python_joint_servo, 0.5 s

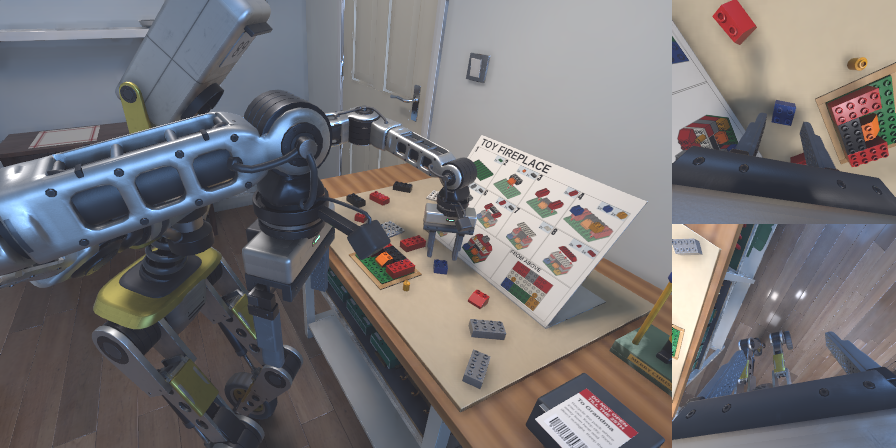R joints 135 49 -112 101 121 -98 49, 402 -233 284, 0 0 -100, 0 -100 0, 110. L joints 94 41 -103 73 -84 82 -51, 540 270 62, 0 -1 -100, -99 -14 0, 48. Torso joints 344. Base. Camera 545 -502 588, -29 80 -52, 94 35 1
right.servo_j([2.363, 0.856, -1.949, 1.766, 2.104, -1.715, 0.851])
right.gripper.move(0.110)
left.servo_j([1.647, 0.717, -1.793, 1.279, -1.459, 1.423, -0.882])
left.gripper.move(0.048)
torso.move(0.344)
base.move(0.000, 0.000, 0.000)

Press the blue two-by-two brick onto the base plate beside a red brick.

right.servo_j([2.361, 0.855, -1.949, 1.764, 2.105, -1.715, 0.850])
left.servo_j([1.621, 0.711, -1.798, 1.276, -1.474, 1.394, -0.869])
